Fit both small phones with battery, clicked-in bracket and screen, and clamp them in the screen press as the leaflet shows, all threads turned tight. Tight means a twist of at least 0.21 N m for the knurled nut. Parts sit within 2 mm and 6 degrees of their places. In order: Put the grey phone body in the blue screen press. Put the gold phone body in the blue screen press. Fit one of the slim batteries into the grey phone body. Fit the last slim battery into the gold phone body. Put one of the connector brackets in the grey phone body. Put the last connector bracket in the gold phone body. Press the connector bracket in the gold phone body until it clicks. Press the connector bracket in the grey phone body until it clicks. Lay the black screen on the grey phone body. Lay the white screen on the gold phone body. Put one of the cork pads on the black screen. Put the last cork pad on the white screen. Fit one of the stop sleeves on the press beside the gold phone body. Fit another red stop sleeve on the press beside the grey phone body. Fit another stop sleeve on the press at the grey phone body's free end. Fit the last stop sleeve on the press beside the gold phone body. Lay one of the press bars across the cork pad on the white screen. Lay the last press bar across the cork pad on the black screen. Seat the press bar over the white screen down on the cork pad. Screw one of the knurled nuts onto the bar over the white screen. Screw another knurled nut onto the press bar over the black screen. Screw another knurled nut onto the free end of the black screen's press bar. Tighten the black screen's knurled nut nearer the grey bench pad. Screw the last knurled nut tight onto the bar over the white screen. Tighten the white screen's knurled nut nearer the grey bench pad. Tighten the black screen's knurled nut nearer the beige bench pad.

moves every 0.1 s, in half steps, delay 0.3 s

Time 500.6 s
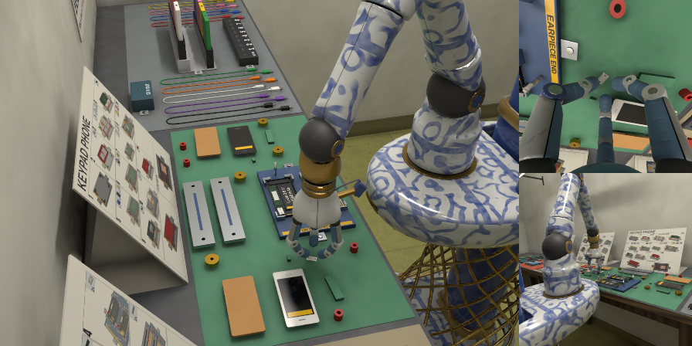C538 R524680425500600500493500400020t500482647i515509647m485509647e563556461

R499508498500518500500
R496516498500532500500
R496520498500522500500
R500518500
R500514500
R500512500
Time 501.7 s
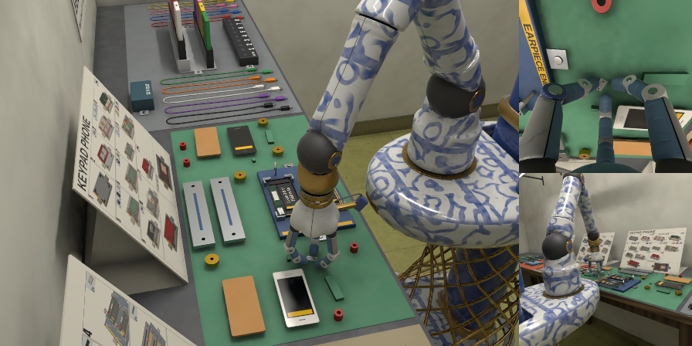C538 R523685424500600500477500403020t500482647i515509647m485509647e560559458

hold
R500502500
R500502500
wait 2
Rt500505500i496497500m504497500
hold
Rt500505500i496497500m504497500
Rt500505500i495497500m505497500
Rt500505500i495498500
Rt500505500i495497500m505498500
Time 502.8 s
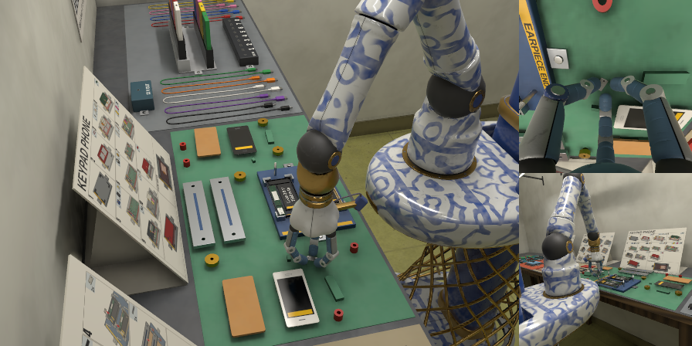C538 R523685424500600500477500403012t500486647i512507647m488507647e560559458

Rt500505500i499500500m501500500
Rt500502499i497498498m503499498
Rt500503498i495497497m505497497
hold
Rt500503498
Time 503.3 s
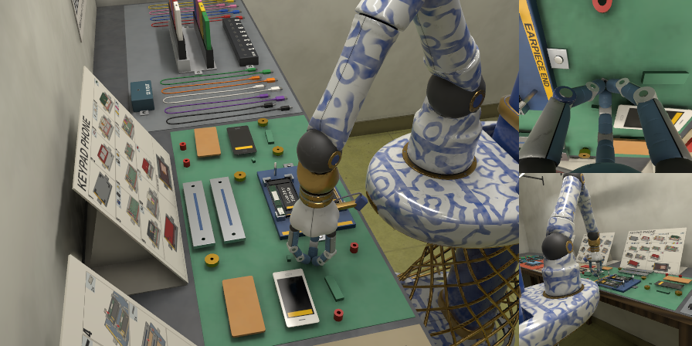C538 R523685424500600500477500403004t500491647i509505647m491506647e560559458

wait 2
R500500500
R500498500
R500496500
R500490500
R501478504500494500500
R502466513500482500500
R506464527500462500500
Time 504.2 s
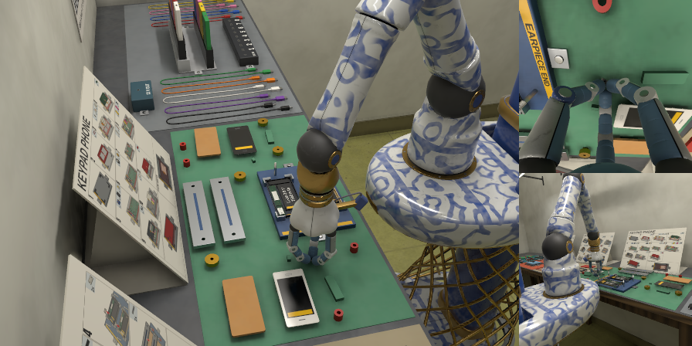C538 R523684424500600500477500403004t500491647i509505647m491505647e561558458

R509470539500440500500
R508480549500424500500
R510490556500416500500
R511496557502412499500
R512498559502410499500
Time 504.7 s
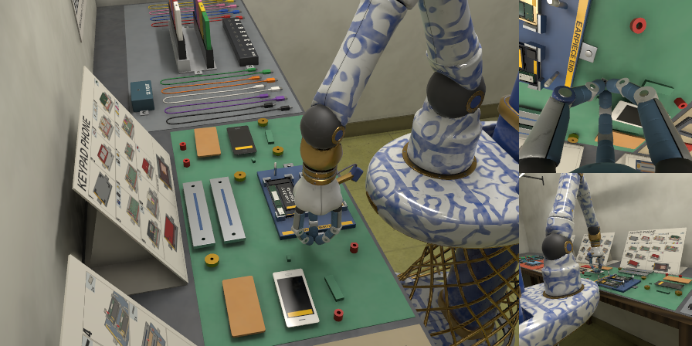C538 R524676433500600499522500402004t500491647i509505647m491505647e566553468

R512500559499410498500
R511500560499410498500
R511500560502410499500
R510500556500414500500
R510500548500422500500
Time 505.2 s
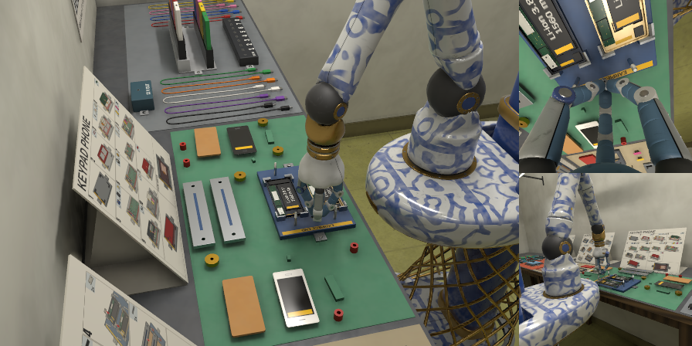C538 R527676449500600499588500452004t500491647i509505647m491505647e569550479

R509500542500434500500
R506508532502454499500
R503512519502470499500
R501510509500484500500
hold
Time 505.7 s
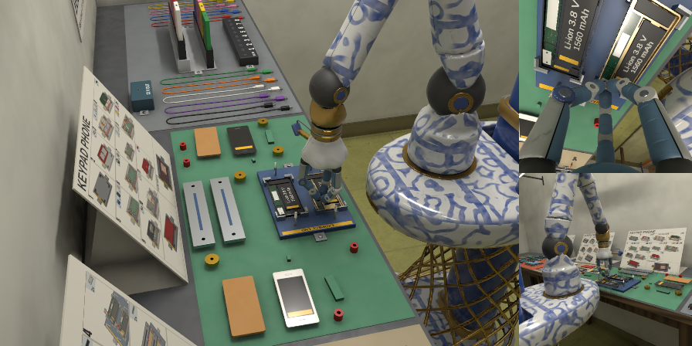C538 R530677462500600500599500517004t500491647i509505647m491505647e572549484

hold
hold
R503500501
R503504501
R501508502
R500512500
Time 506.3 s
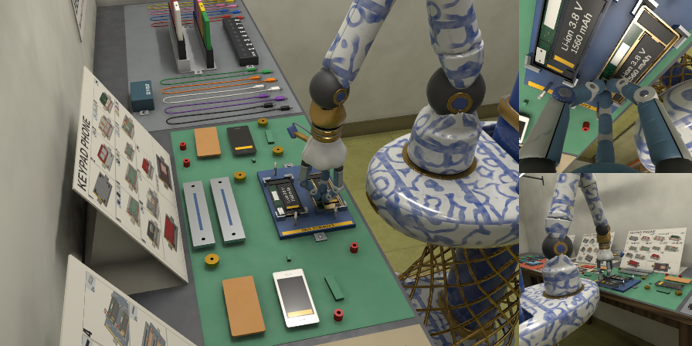C538 R530678463500600500597500523004t500491647i509505647m491505647e572549485

R500510500
R500508500
hold
R502502499
hold
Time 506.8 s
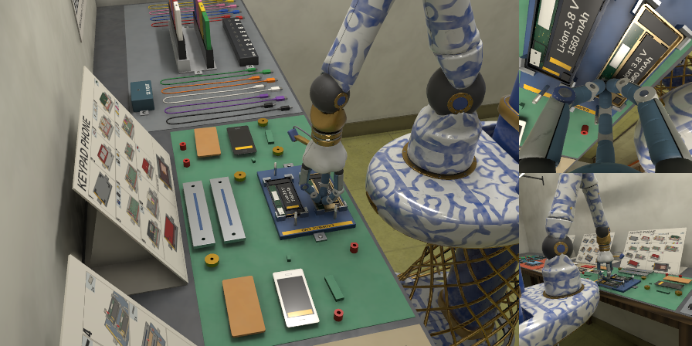C538 R530681464500600500597500523003t500490647i508505647m492505646e569550485

hold
R500500500
Rt500502499i498499498m501499499
R500498500t500499499i501501499m497501500
Rt500496500i504503500m495502501
Rt500496500m495502501
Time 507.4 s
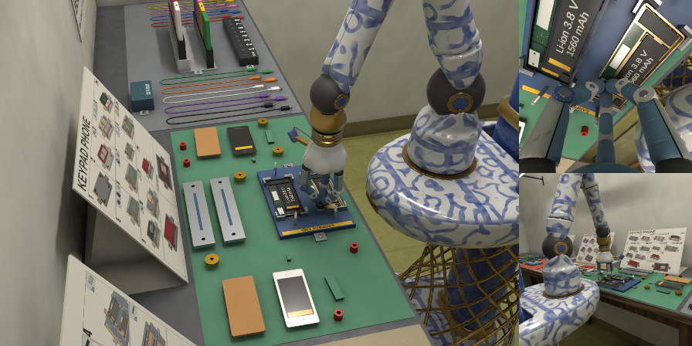C538 R530681464500600500597500523002t500490647i508504647m493505646e569550485

hold
hold
R500498500
R500496500
R500492500
R500488500
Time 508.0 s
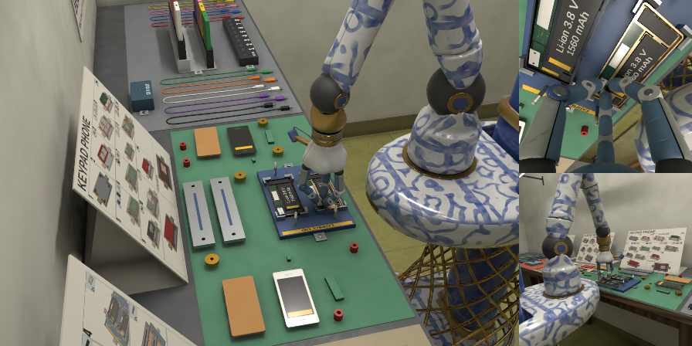C538 R530681463500600500597500523011t500487646i512507647m488507647e569550485

R500484500
R500482500
R500488500
hold
hold
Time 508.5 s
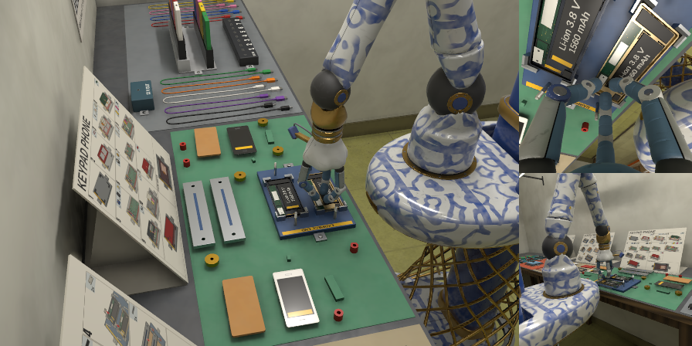C538 R530678463500600500597500523012t500486647i512507647m488507647e573548485

hold
R511488502501502494500t500498500i502501500m498501500
R524480504502504489500t500492500i507504500m493504500
R539486505503508486500t500487500i512507500m488507500
R549496509504510481500t500484500i515508500m485509500
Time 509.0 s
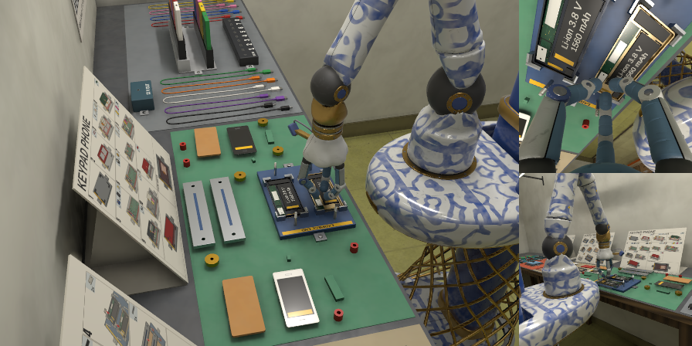C538 R531676464502600500597498523012t500486647i512507647m488507647e574548485

R543502508504508481500t500483500i516509500m484509500
R531504504503506486500t500482500i516509500m484509500
R516504502t500482500i517510500m484509500
R506502501501502497500t500482500i517510500m483509500
Rt500485500i514508500m486508500
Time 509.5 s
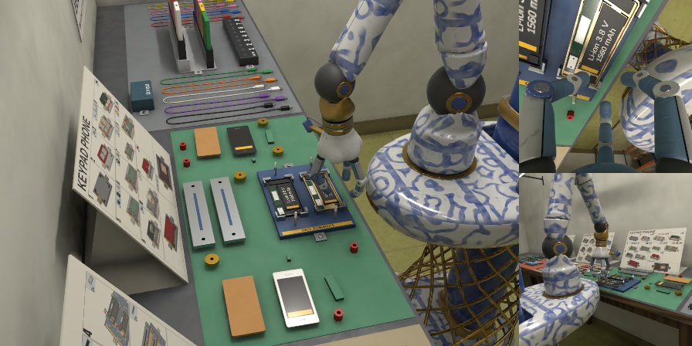C538 R542674465516599503597484516058t500462647i531518647m468518647e576547485

hold
hold
hold
hold
hold
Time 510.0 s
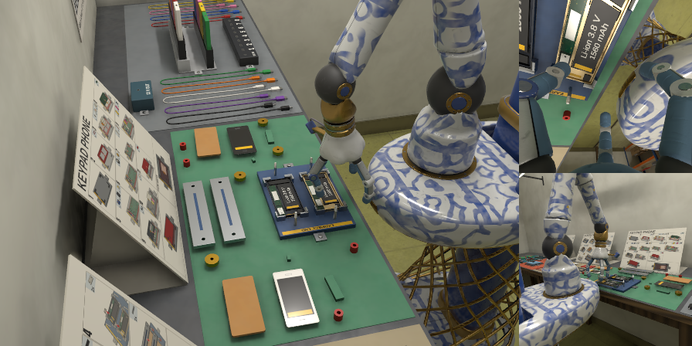C538 R543675465517598503597483515100t500442647i550529647m450529647e576548485

R500506500
R499514498
R499516498
R500514500
R503514501
R500516500
R500516500
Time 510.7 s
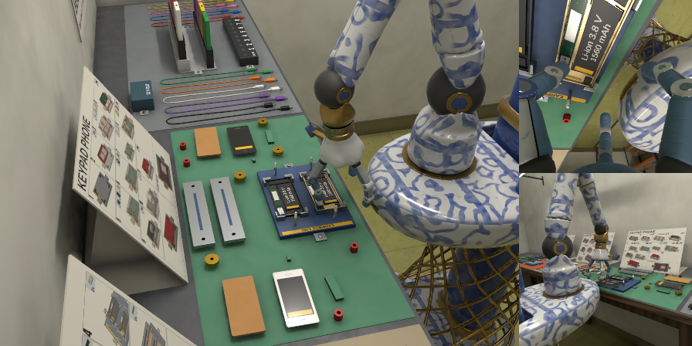C538 R543677465517598503597482515100t500442647i550529647m450529647e573548485

R502520499
R503524501
R504528499
R504530499
R504532499t500495502
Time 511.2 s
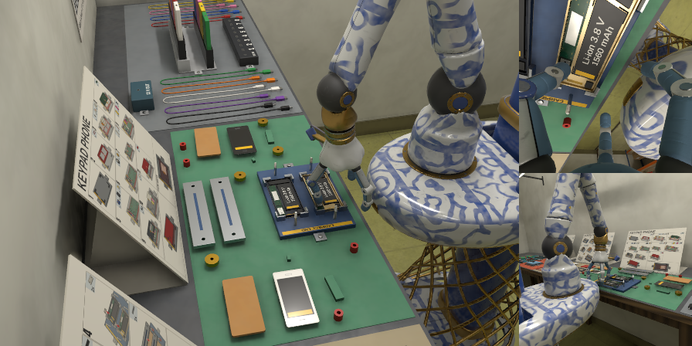C538 R542680465513599502598486515098t500444646i550529647m450529647e571549485

hold
Rt500493503
Rt500492503
Rt500491504
Rt500490503
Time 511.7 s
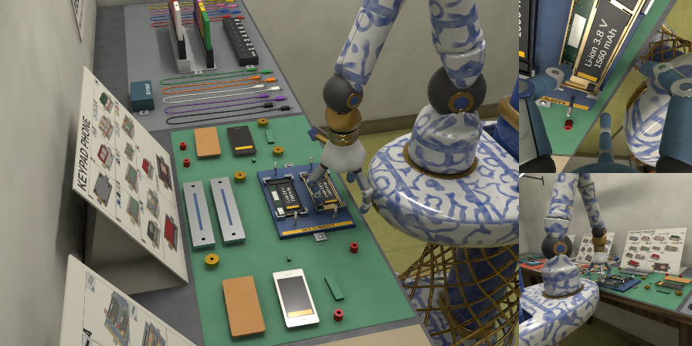C538 R542681465509600502599491515097t500446645i550529647m450529647e572549484

R506522501t500489503
R504514499t500489502
R502504499t500489502
R500494500t500490501
R500484500t500490500
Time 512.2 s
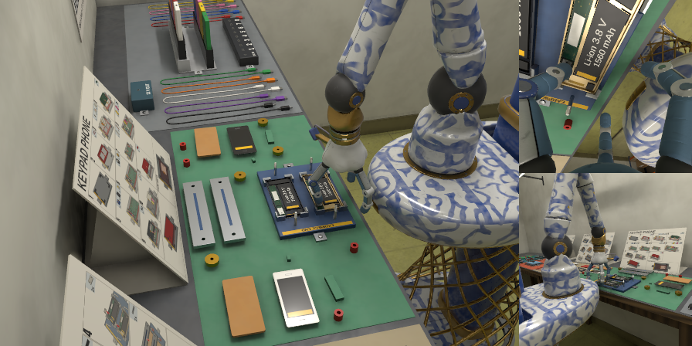C538 R543680465508600502599492515098t500445647i550529647m450529647e573548484

R499476498t500496499
R500474500t500500499
R500480500t500506499
R500488500t500507499
Rt500505499
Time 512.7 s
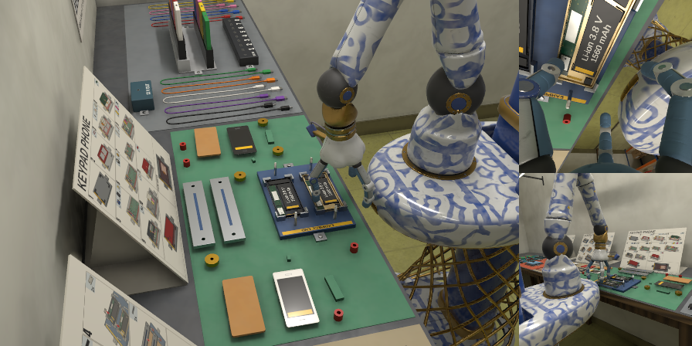C538 R543675465516599502598484515105t500434648i550529647m450529647e576548485

hold
hold
R496488501500514500500t500501500i498499500m502499500
R490476499500534500500t500507500i493496500m507496500
R486476500500554500500t500511500i490494500m510495500
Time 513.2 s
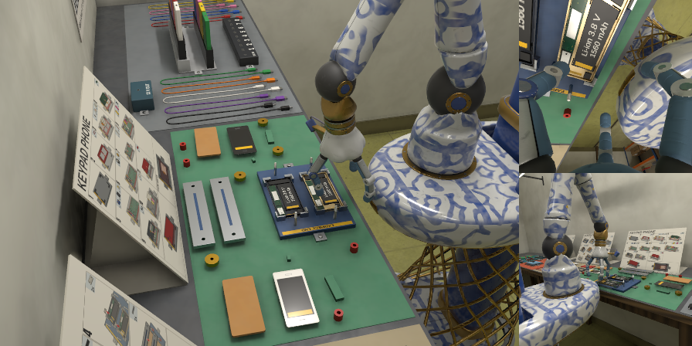C538 R543673465517598503597483515100t500442647i550529647m450529647e577547485

R480484499500570500500t500510500i490494500m510494500
R477490498501582502500t500507500i490494500m510494500
R477494498501592502500t500507500i490494500m510494500
R477496498500594500500t500511500i489494500m511494500
R477498498500592500500t500512500i490495500m510495500
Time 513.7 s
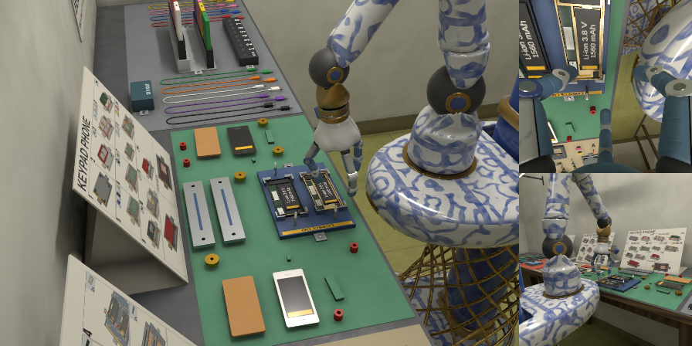C538 R539668464516599493590483461075t500453647i539522647m461522647e581546485

R475500498501594502500t500511500i495497500m505497500
R476500496503594501500i497498500m503498500
R476500496502594499500t500503499i496497499m505497499
R476500496500594500500t500501500i499499500m501499500
R479500497501594502500
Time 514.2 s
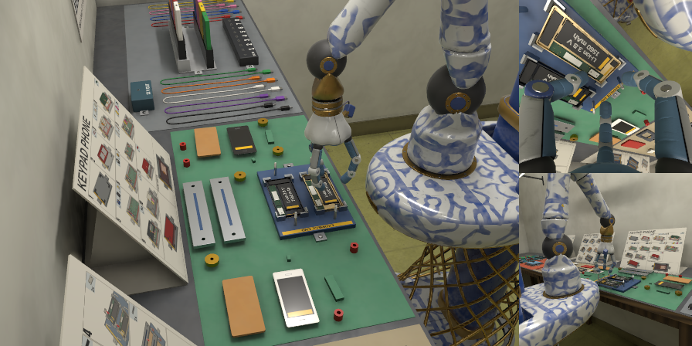C538 R532667463504599484525484405047t500469647i527516647m473516647e583546485

R476500496503594501500
R475500495502594499500
R475500495500594500500
R476500496501594502500
R476500496500596500500
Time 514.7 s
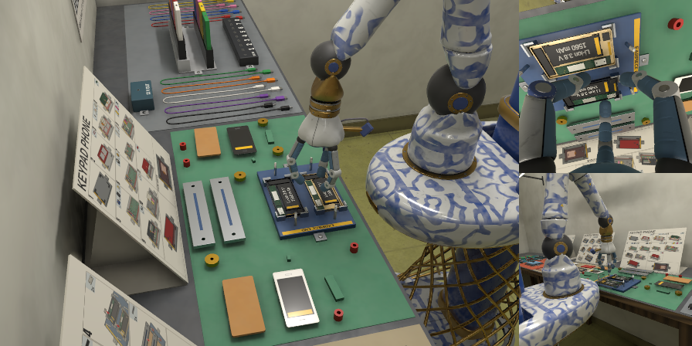C538 R525667462491599487440485422044t500470647i526515647m474515647e584546484

R475500495500596500500
R475500495502596499500
R475500495502594499500
R473500496500596500500
R473500496500596500500
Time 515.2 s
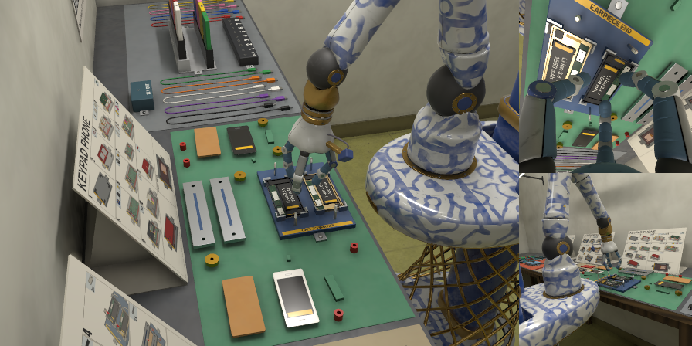C538 R518667462486599500401486499044t500470647i526515647m474515647e579547482

R475500495500596500500
R476504496501594502500
R475508498501592502500
R479520497500576500500
R484534498500554500500
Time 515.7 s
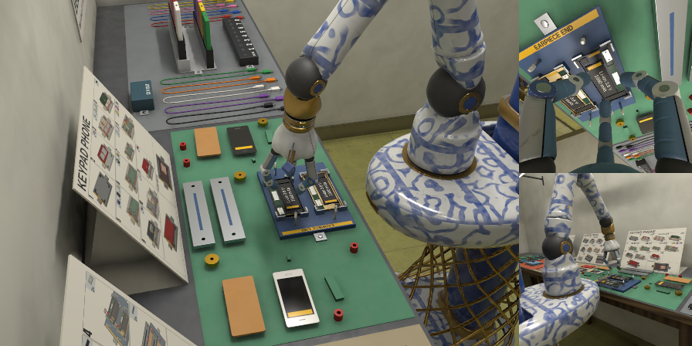C538 R511668461491599511438486577044t500470647i526515647m474515647e570550477

R493538500500528500500
R500536500
R502520499
R500506500499500503500
hold
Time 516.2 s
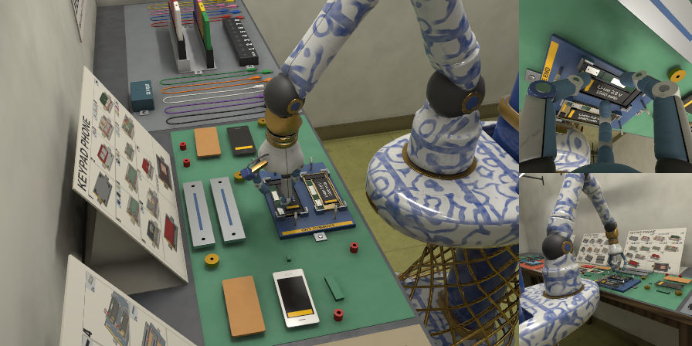C538 R507676460498599513476487596044t500470647i526515647m474515647e561555472

R500498500500500500500
hold
R500500500
hold
R501504502
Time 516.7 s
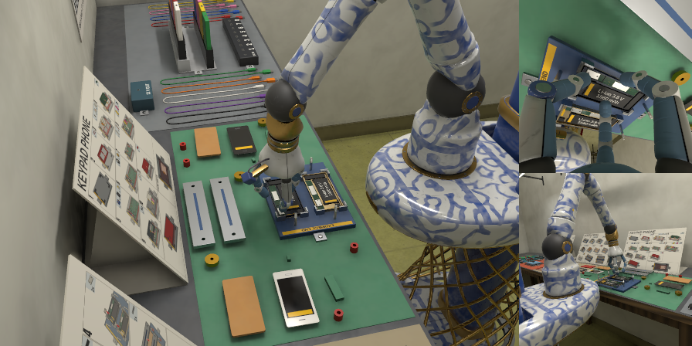C538 R507677460497599513476486596044t500470647i526515647m474515647e560555471

R499508503
R498510501
R500508500
R500506500
R500506500
hold
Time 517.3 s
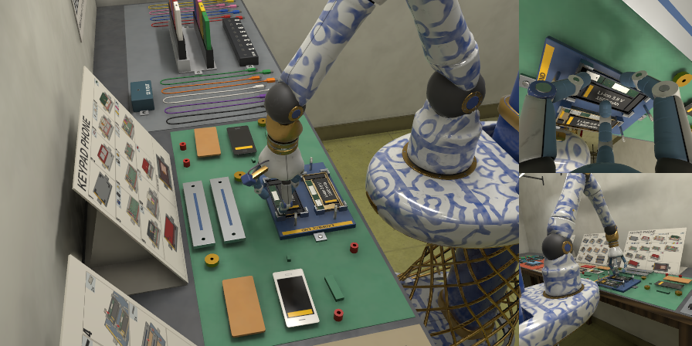C538 R507679460497599513476486596044t500470647i526515647m474515647e559556471

hold
hold
hold
hold
R499498503
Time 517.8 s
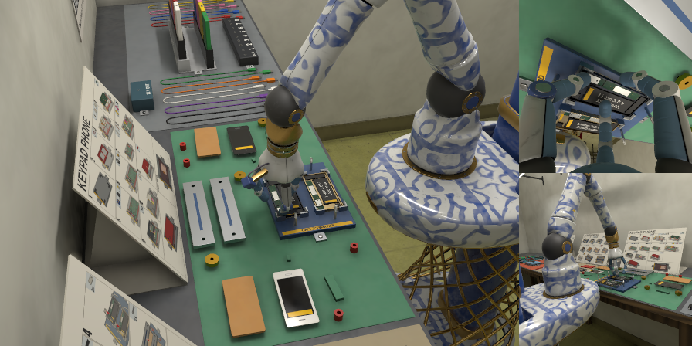C538 R507680460497599513476486596044t500470647i526515647m474515647e558556471

R501500504
R499500506
R499500506
R500500507
R500500507
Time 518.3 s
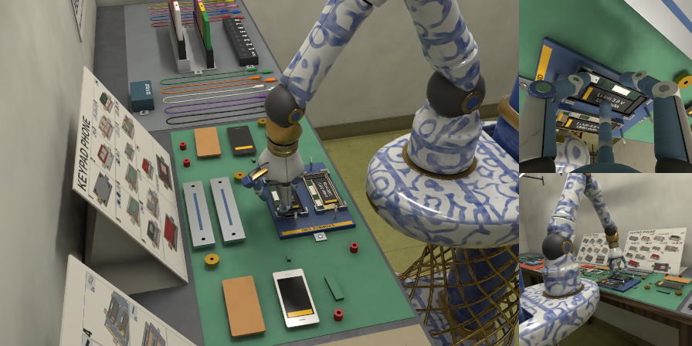C538 R507680461497599513476486596044t500470647i526515647m474515647e559556471

R499498506
R498500504
R499500503
hold
hold
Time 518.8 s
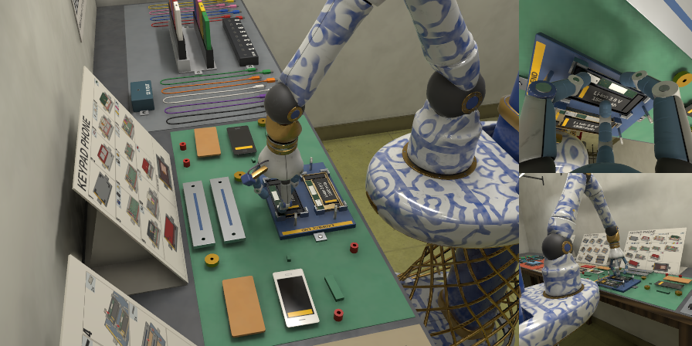C538 R507680463497599513476487596044t500470647i526515647m474515647e558556472

hold
R500498500
R500496500
R499494498
R501492497
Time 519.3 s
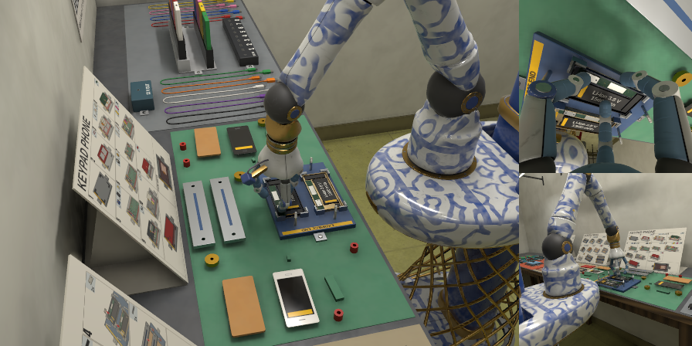C538 R507680463497599513476486596044t500470647i526515647m474515647e559556472

R502486499
R501482502
R500488500
hold
hold
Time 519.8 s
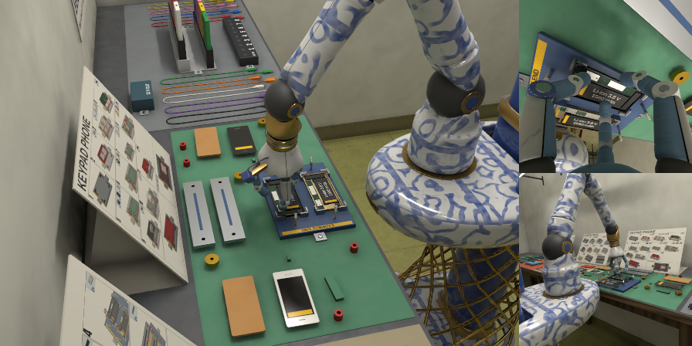C538 R507677463497599513476486596044t500470647i526515647m474515647e561554472

hold
R493492500500484500500t500495500i504503500m496503500
R486484497500466500500t500490500i509506500m491506500
R480488499503450501500t500485500i513508500m487508500
R473496496503432501500t500483500i515509500m485509500
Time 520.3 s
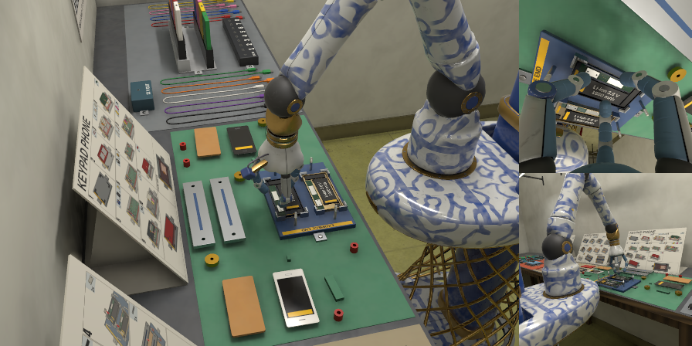C538 R506675462496599513471486595046t500469647i527515647m473515647e561554473

R468500495501420502500t500483500i516509500m484509500e488504522
R466500496499414503500t500487499i512507499m488507499
R471500495501422502500
R475500495501434502500t500497500
R479502497498450501500
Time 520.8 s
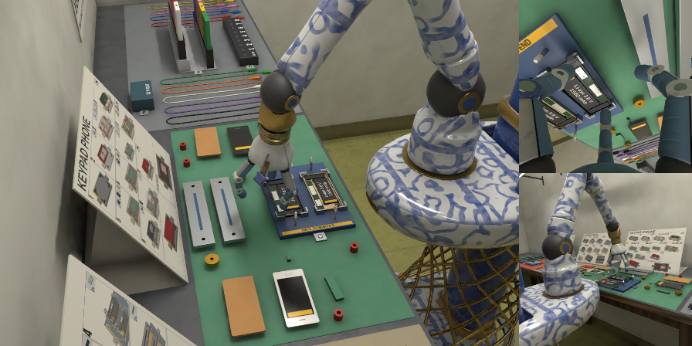C538 R499674461487599509419484557093t500445647i547527647m453527647e560554478

R486504500498466501500i501500500
R494504499500484500500
R500500500500496500500
hold
R500500500
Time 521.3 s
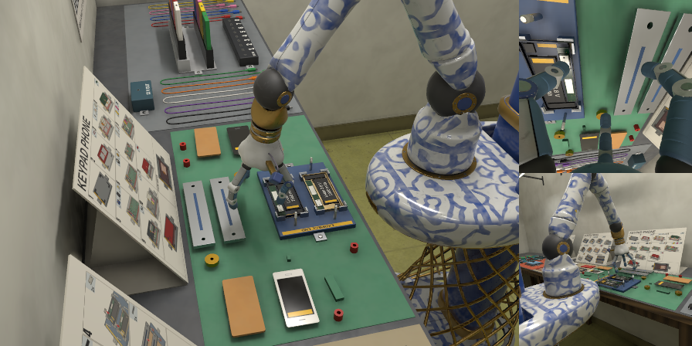C538 R494675460484599503403483520100t500442647i550529646m450529646e557555481

hold
R499508503
R501514504
R501514502
R500514500
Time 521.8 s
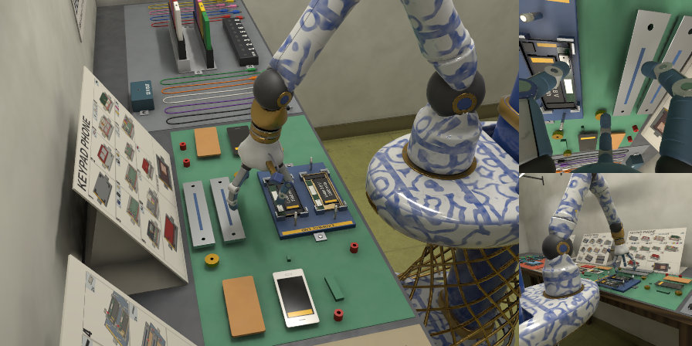C538 R494675461483599503403483520100t500442647i550529646m450529646e556556481

R500514500
R501514502
R501518502
R501522502501500502500
R499526503
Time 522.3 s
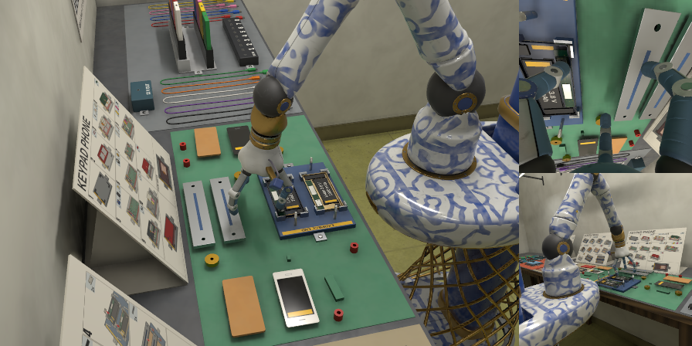C538 R494679461484599503403484519100t500442647i550529646m450529646e554557481

R497530502
R497532502t500497501
R497534502t500496501
Rt500495502
Rt500493503
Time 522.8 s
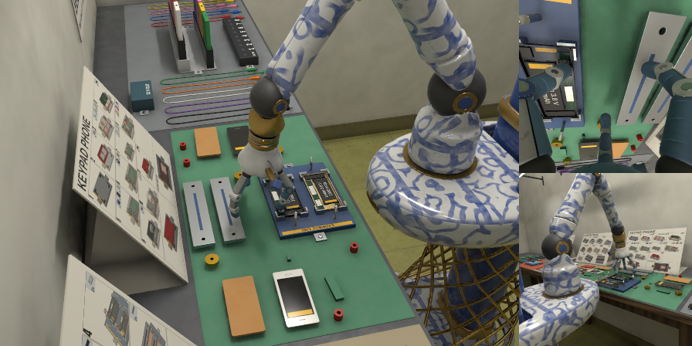C538 R495680460488599502403488519098t500445645i550529646m450529646e552558482

Rt500492503
hold
Rt500491503
R495524503t500490503
R495516503t500489503
R498506504t500489502
